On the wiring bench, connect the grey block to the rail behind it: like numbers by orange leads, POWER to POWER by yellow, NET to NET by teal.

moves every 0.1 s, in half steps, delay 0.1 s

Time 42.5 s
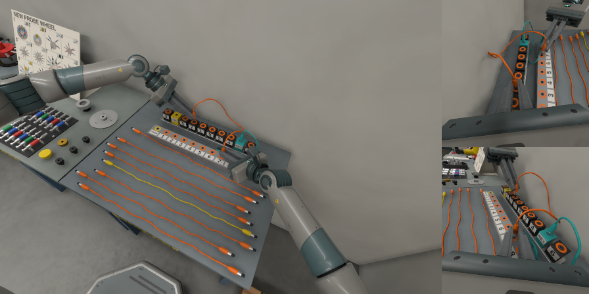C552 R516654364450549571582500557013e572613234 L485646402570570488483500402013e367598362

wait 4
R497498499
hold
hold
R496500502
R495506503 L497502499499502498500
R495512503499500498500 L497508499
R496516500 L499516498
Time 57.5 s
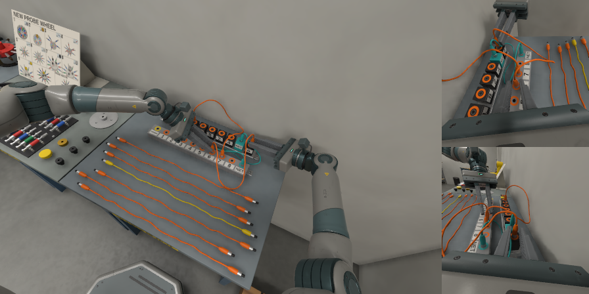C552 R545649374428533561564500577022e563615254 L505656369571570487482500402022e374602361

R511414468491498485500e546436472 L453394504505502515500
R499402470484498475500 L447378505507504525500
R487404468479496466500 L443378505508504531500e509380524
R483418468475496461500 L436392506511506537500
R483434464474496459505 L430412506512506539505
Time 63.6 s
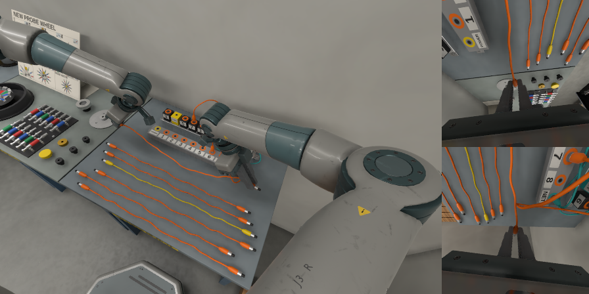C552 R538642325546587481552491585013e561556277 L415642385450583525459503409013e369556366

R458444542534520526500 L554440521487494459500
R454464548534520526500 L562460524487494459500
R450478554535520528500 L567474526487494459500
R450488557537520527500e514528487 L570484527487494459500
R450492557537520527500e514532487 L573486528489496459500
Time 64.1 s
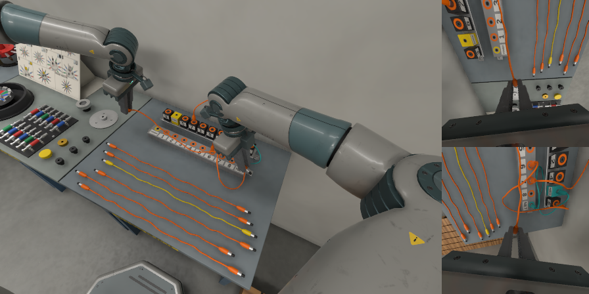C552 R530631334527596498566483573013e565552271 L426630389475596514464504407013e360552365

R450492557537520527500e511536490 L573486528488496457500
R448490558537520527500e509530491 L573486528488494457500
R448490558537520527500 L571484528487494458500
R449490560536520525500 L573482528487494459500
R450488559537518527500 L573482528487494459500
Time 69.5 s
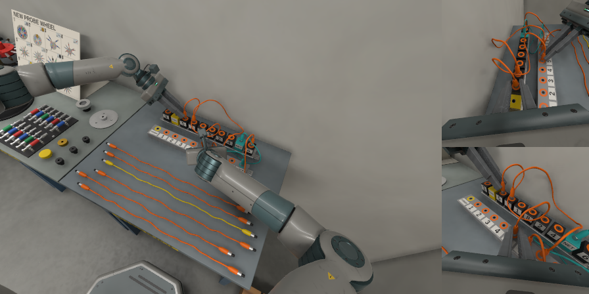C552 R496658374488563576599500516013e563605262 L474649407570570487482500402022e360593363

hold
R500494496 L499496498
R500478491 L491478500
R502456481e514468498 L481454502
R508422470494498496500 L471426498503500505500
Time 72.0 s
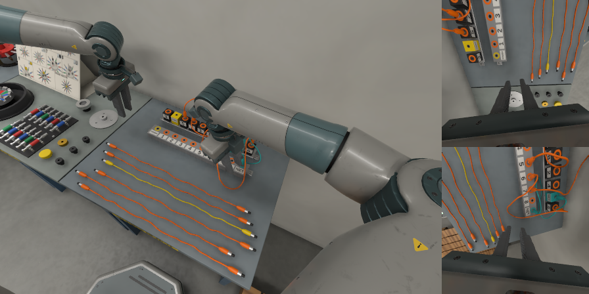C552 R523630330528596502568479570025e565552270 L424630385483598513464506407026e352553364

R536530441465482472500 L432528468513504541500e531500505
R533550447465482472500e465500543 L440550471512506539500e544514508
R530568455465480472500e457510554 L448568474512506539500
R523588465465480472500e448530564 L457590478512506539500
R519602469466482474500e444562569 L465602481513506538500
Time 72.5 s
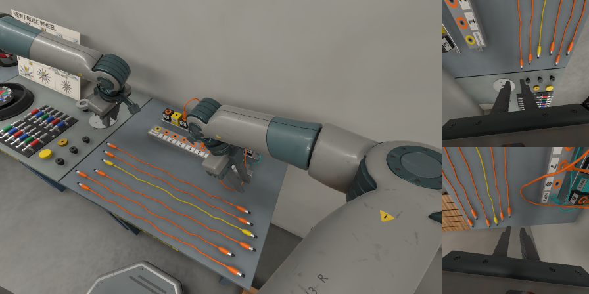C552 R531638318547587483554487583025e560551277 L410638379457587522460503409026e358553365

R515600475469484477500 L470602483512504534500
R512588479475486481500 L478590486509504529500
R508566483482490486500 L483566488508504521500
R504544489489492490500 L489542492506502513500
R501522493 L495522494
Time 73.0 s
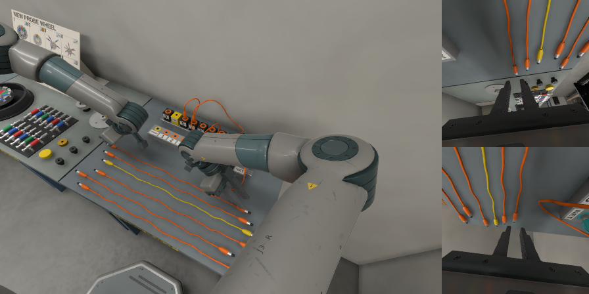C552 R534656314561574472544498590025e550564289 L404656376439574530457500410026e372567367

L498508496501500502500
hold
R499500498500500500500
hold
L499498498
R501502497 L499504498
R501512497500502500500 L497514499
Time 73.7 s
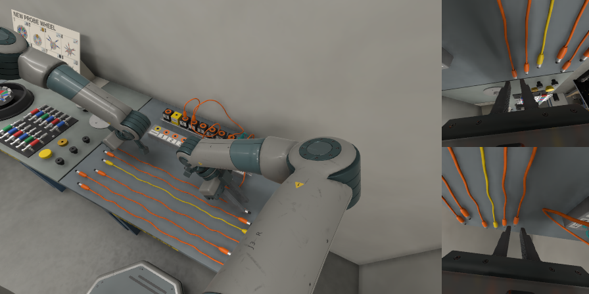C552 R534661313565571471541500591025e548567290 L403660375437571531456500410026e374569367

R501524497 L497526499
R501534497500504500500 L497534499
R501534497 L499534498
R501528497 L499528498
R498518496500502500500 L499518498
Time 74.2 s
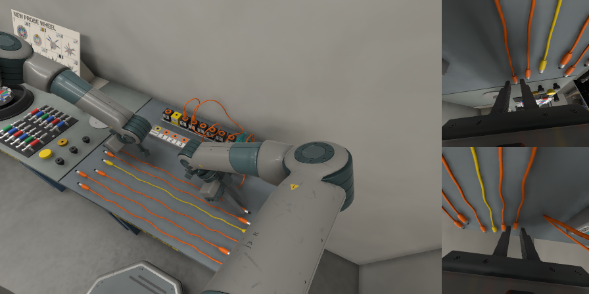C552 R534665313564570470543500590025e548570291 L403665375437571531456500410026e375573367

R498510496
hold
hold
R499500498501500502475 L499500498500500500474
hold
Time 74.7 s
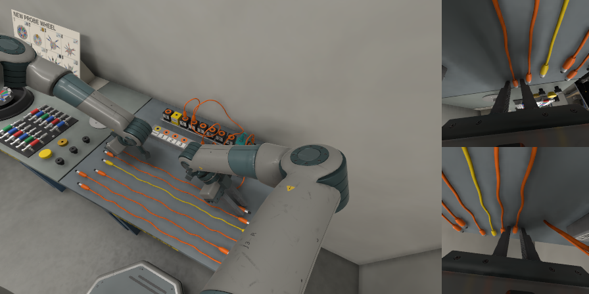C552 R534668313564570469544500590025e547572291 L403668375437571531456500410026e375574367

hold
hold
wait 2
R502476499 L497476499
R500450500 L499450498
R498414505505500506500 L504414500498498492500
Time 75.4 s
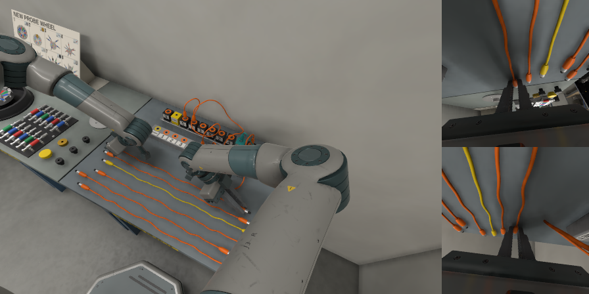C552 R534668313564571469544500590013e547572291 L403668375437571531456500410013e375574367

R495390509509502514500 L510390498495496485500
R494376520516504524500 L520374500492496473500e447394496
R489374529519506531500 L527374501488494466500e436384490
R487386539523506535500 L537386504486494460500e436400486
R485402549524506537500 L545402505485494459500
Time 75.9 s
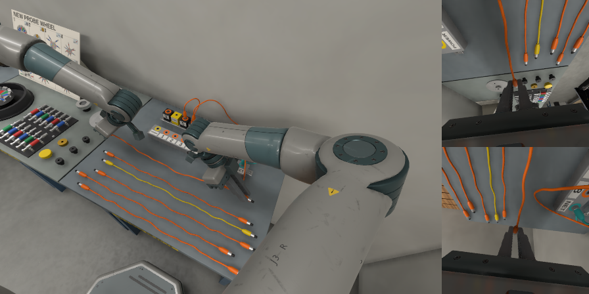C552 R534649315556578473545499590013e555556283 L405649376444578528457502410013e366556366

R483424563524506537500 L553428508486494456500
R482444575525506539500 L561448511486494456500
R480462585525506539500e518494476 L569468514486494456500
R481476591527506538500 L575480518486494456500e466524498
R478482594527506538500 L578488516485494454500e471536500
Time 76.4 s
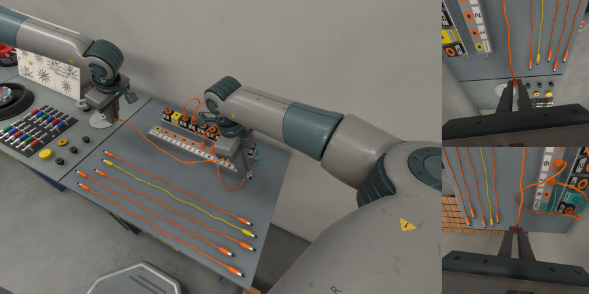C552 R530631330529595487550496587013e563548273 L417631378473595516463504407013e353547364

R479486596528506540500 L578490516485492454500
R479484596528506540500 L578490516487492453500
R479484596528506540500 L578490516487494453500
R477482597528506540500 L578488516487494453500
R477482597528506540500 L578488516485494454500
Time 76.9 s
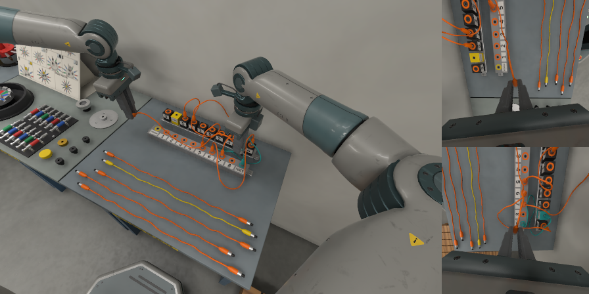C552 R526627350500600505555496583013e565553271 L434629382504600504469505405013e347554364

R477482597530506539500 L579486518485494454500
R479482596530506539500 L578486516485494454500
R479480596528506540500 L578484516487492453500
R479480596528506540500 L577484517487492453500
R477490588527506538500 L573494514488492455500
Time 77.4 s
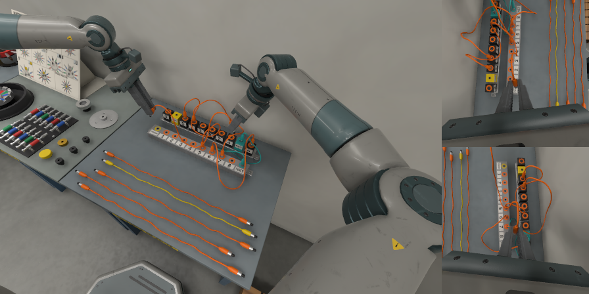C552 R522624369476594522559496581013e565561273 L449627385533594495474504403013e345563364

R478502579526506536500 L566510513488494455500
R479530559525506535500 L552544507487494459500e490576494
R480556538523506534500 L538574500489494463500e486586489
R484576518519506526500 L524594495491494471500
R488584508514504520500 L514598493493496477500
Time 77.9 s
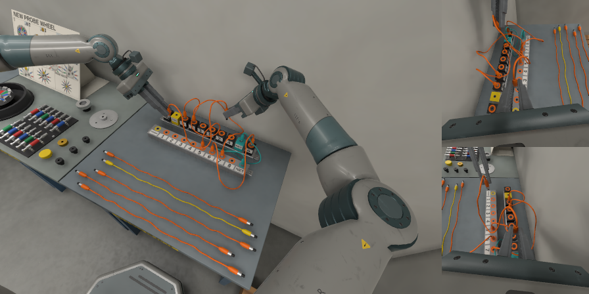C552 R517626387451577541563499578013e563575274 L464632388562577488480501402013e343576363

R494582501 L508592494
R495574498 L503578496
R496556497 L500558496
R498538496 L500540496
hold
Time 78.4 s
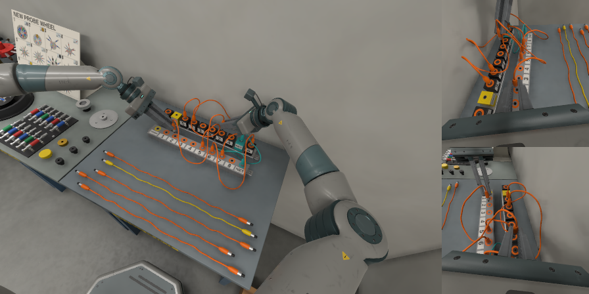C552 R515642388446570546565500576013e562589272 L466650388570570487482500402013e342590360

R499506498
R499500498 L499500498
hold
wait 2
R498502496 L501502497
R498508496501500502500 L501506497
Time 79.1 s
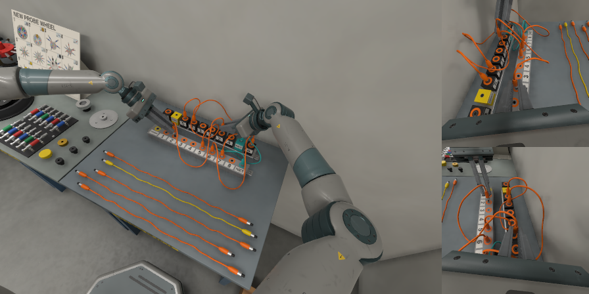C552 R515645388446570546565500576013e562591272 L466653388570570487482500402013e342591360

R498514496 L501512497
R499518498 L499516498
R499520498 L499520498
R501522497 L499520498
R499524498 L499526498
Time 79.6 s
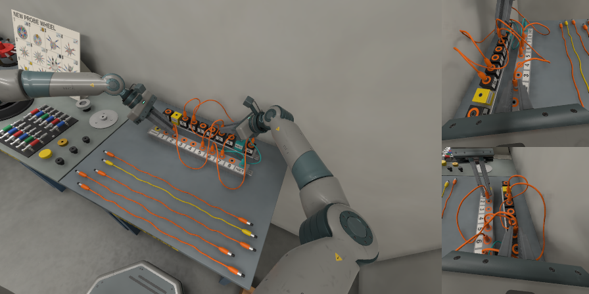C552 R515648388445569546564500576013e561593272 L466656388571570487482500402013e343593360

R499528498 L499528498
L499526498501500502500
L499522498
R499518498 L499512498
R501504497 L499504498
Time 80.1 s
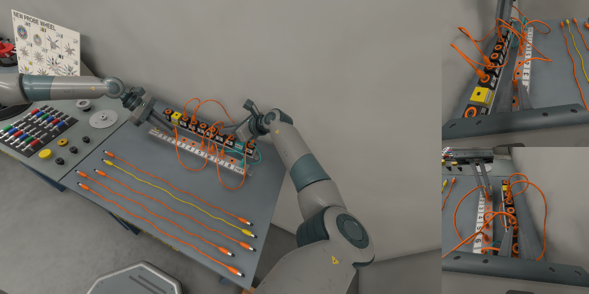C552 R515650388445569547565500576013e561594272 L466658388572569488482501402013e343595359

R501498497 L499496498
R501492497 L499492498
L499490498
hold
hold
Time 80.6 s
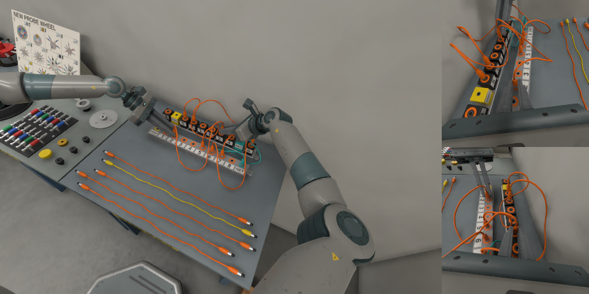C552 R515650388445570546564501576013e561594272 L466658388571570487482500402013e343594359

L498496496
hold
hold
hold
R501490497502500499510 L498496496500500500511
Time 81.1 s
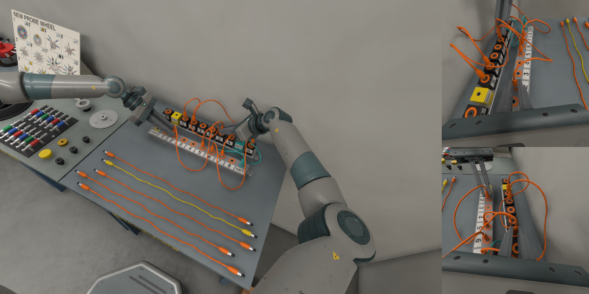C552 R515650388445570546564500576013e561593272 L466658388570570487482500402013e343594360

hold
hold
hold
L501500497
R504482494 L494478501
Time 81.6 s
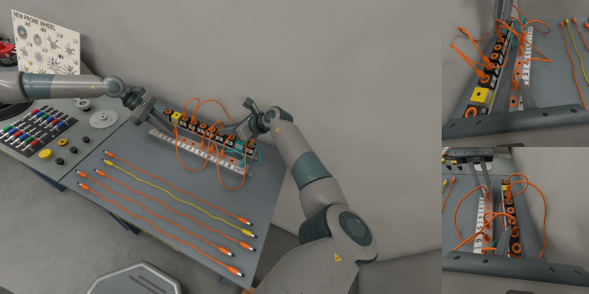C552 R515649388445570546564500576023e561593272 L466658387570570487482500402024e342594359

R511456486 L481450502
R518426472496500495500 L471414500503500505500
R519406460491498486500 L463388493505502515500
R512400450485496478500 L463372487507504525500
R508406443482496471500 L463372482512504534500
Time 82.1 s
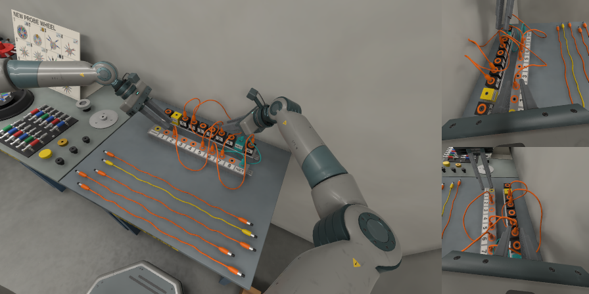C552 R518637384448573544564499577023e565586269 L461643387567573488482501402024e339587360

R507424435477496466500 L460390477513506541500
R509442425476494463500 L454412473514506544500
R515466411472494460500e502446504 L442446472513506547500e527414510
R519488400471494458500e503430496 L433474470513506547500e522428505
R523504394471494458500 L426498469514508549500
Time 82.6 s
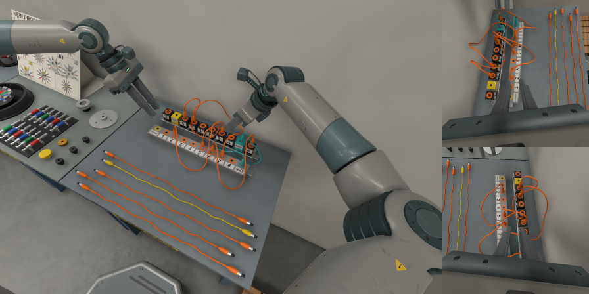C552 R520624369468590529561496579023e568568268 L452625383543590494477504403024e340566363

R525512389471494458500 L421510469516508548500
R526516386471494458500 L418516468517508550500
R528518385471494456500 L418516468517506550500
R528516385471494456500 L418516468515506550500
R528516385469494457500 L417516469515506550500
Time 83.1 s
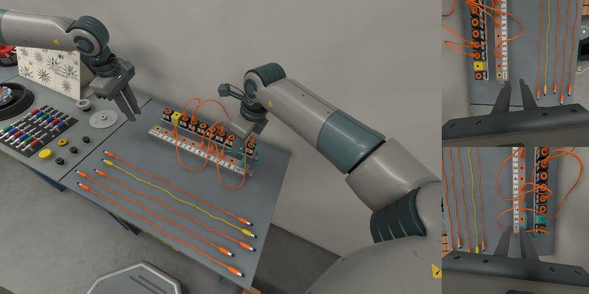C552 R525627346497599510556494583023e570556265 L435627376510599504470507405024e343556363

R526514386469494457500 L417514470515508550500
R526514386469492457500e485472516 L417514470515508550500
R525518389471492458500 L422516470514506549500
R525526393471494458500 L426524471514506549500e553490508
R521544404471494458500 L432542473515506546500e564504509
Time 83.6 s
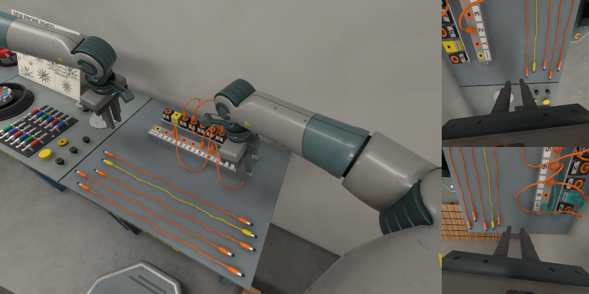C552 R531631323527596491550494586023e568550266 L418631371475596515464505407024e350551364

R518562416472494460500 L442560476515506546500
R511586430473494462500e452528571 L453584480514506544500e592524512
R509604445474494464500e441540581 L461602483513506542500e607540511
R508606456477496466500e438554580 L469606486512506539500e604554509
R505598464480496472500 L475598490511506532500e595566504
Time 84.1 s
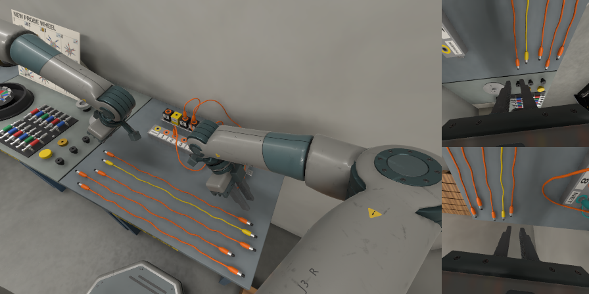C552 R534647308553581475545498589023e561554276 L407647367447581526458502409024e366554366

R503576474485496478500 L482576491509504524500e567560502
R500552482491498485500 L489552492505502515500
R499530489 L495530494503502507500
R499512494
L498504496
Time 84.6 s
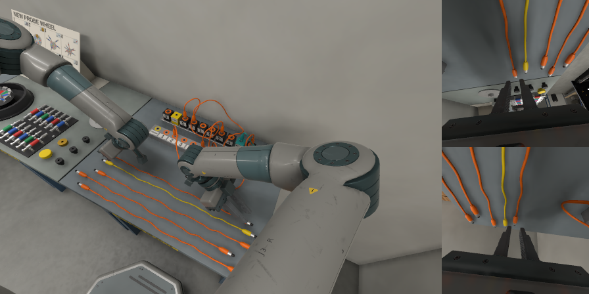C552 R535660303564571469544500590023e552565287 L404660365437571531456500410024e380565367

L499500498500500500500
hold
R499498498
R499502498 L499502498
R499510498500498500500 L499510498
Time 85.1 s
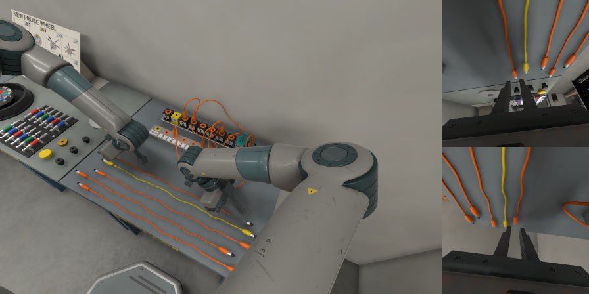C552 R535661303564571469544500590023e552565287 L404661365437571531456500410024e380566367

R500522496 L499522498
R500532496500496500500 L497532499
R501534497500496500500 L497534499
R501530497 L497530499
R501520497500498500500 L499520498
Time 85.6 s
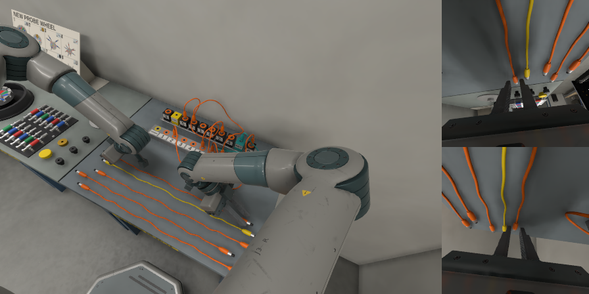C552 R535666303564571470542500591023e552569287 L404666365437571531456500410024e381569366

R499510498 L499510498
L499502498501500502500
hold
R499500498500500500477 L499500498500500500476
hold
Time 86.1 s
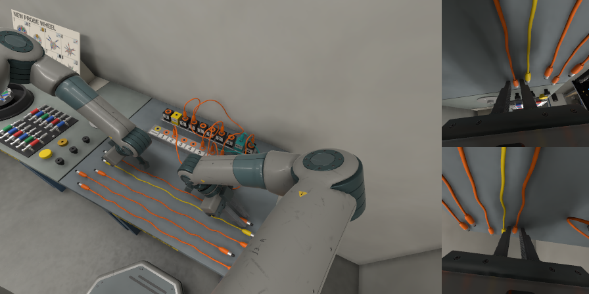C552 R536668303565570471541500591023e551571288 L404668365436570531456500410024e382571366

hold
hold
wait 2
R499476498 L497476499
R499450498501500502500 L500450500
R496414506505502506500 L503412501498500492500
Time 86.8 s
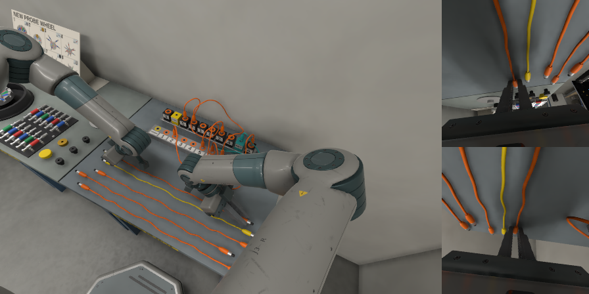C552 R535667303564571471541500591013e551570288 L404667366436571531456500410013e381571366

R491390513509502514500 L508390503495498485500
R484378527516504524500 L515378504490496474500
R479376539519506531500 L519378508489494468500
R474388552521506534500 L528388513487494462500e410420487
R470402563522506536500e530438451 L535404517487494459500
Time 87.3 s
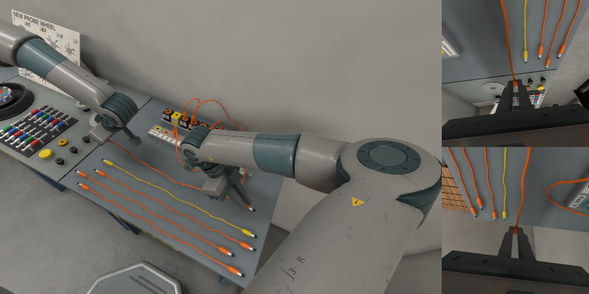C552 R533644308553582476544498590013e558554280 L407644367448581526458502409013e369555366

R466424578524506537500e521460464 L543426522487494458500
R463442590525506539500e513478476 L550446525486494456500
R458462604525506539500 L555466532486494456500
R456474614528506540500 L560480534485494454500
R454482617528506540500 L564488536485494454500
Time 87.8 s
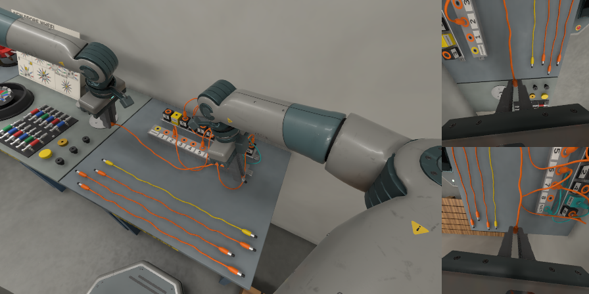C552 R525630326527596489549496587013e563546272 L417631372475596515463505407013e352546363

R453484620528506540500 L565490535487494453500
R453486620528506540500 L565490535487492453500
R452486622528506540500 L567488535487492453500
R452484622528506540500 L565488535487494453500
R452484622528506540500 L565488535487494453500
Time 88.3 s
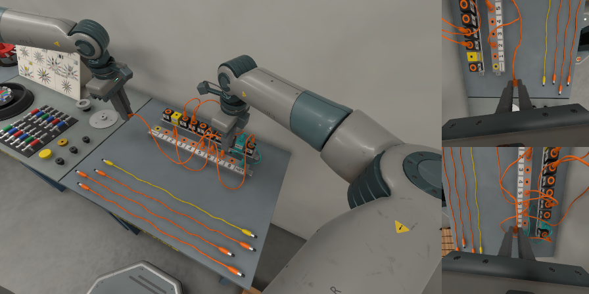C552 R515627352498600507554495584013e562551275 L431629380507600503470505405013e343552362

R453482622528506540500e480542532 L565488535487494453500
R453482622528508540500 L567486535485492454500
R453480622528508540500 L565484535485492454500
R454482619528508540500 L565484535487492453500
R455488612528506540500 L562494533488494455500
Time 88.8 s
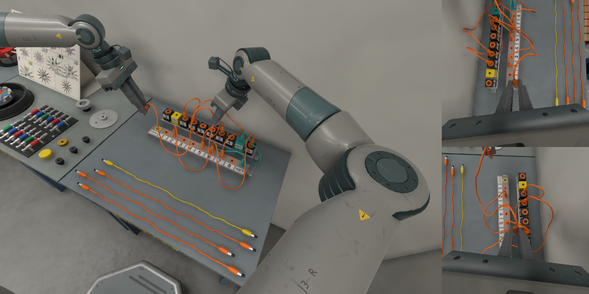C552 R505623378471592526559496580013e558560281 L445627388539592494476503403013e339560362

R457502600527506538500 L558508528488494455500e495560498
R460530574524506537500 L545542516487494459500e491570495
R466556549523506534500 L532572507489494463500
R473580526519506526500 L520596500491494471500
R482586513514504520500 L512598497493496477500
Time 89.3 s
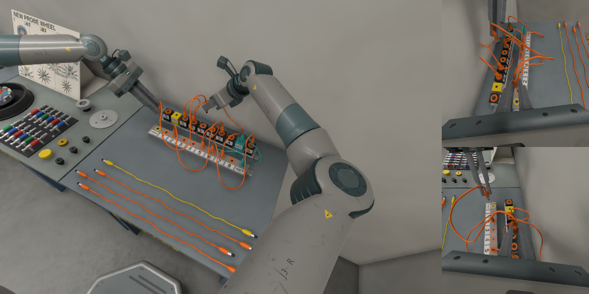C552 R497628396450576541563499578013e553574285 L455634393564576488481501402013e336573361

R488584503 L506592495
R493576499 L502578495
R496558497 L500558496
R498538496 L500538496
R500520496 L501520497
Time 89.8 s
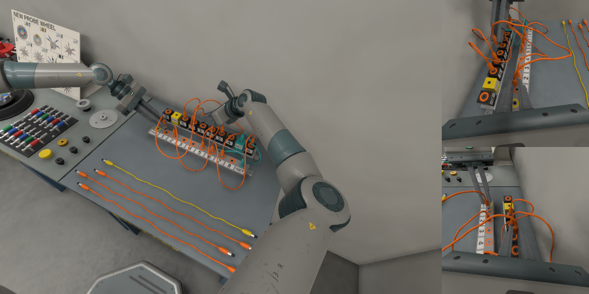C552 R495644398445570545564500577013e552589284 L456651392570570487482500402013e335587359

hold
hold
hold
hold
hold
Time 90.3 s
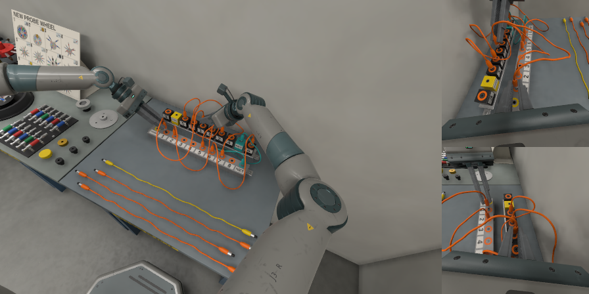C552 R495645397445570545564500577013e552591284 L456653392570570487482500402013e336589359

hold
hold
hold
hold
hold
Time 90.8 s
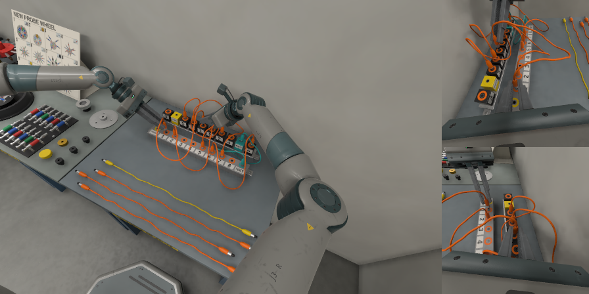C552 R495645397445570545564500577013e552591284 L456653392570570487482500402013e336589359

hold
R500500496503502501500 L501500497
R500504496 L501506497501498497500
R502510495 L501512497
R501514497 L501516497
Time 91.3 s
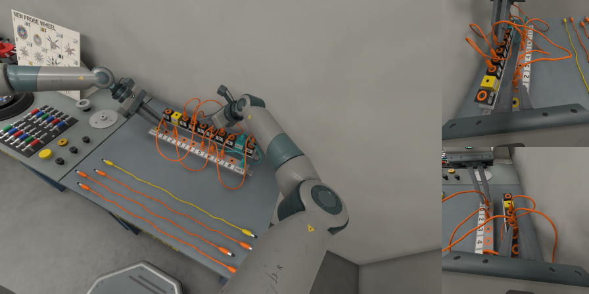C552 R495646397446570546565500576013e552591283 L456654392570570487482500402013e336589359

R501518497 L499518498500500500500
R499520498 L499520498
R499528498 L499524498
R499534498 L499526498
L499524498
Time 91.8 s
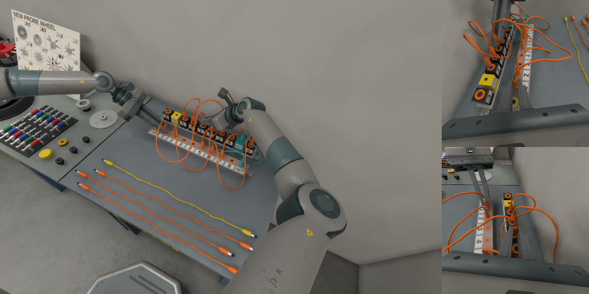C552 R495647397445568548565499576013e552593282 L456657392572569488483501402013e336591358

hold
R499530498 L499516498
R499522498 L499510498
R499516498 L499502498
R499512498 L499498498
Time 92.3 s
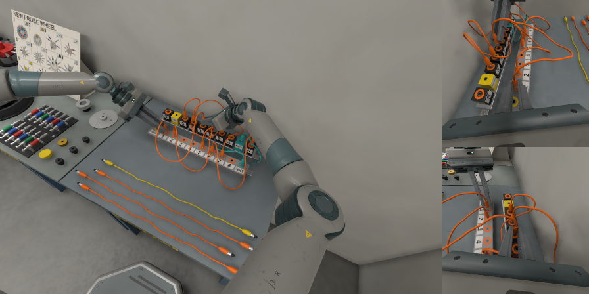C552 R495647397444568548565499576013e552594282 L456657392572568488483501402013e336592358

R498510496 L499496498
hold
hold
hold
R500500496500500500500
R500494496
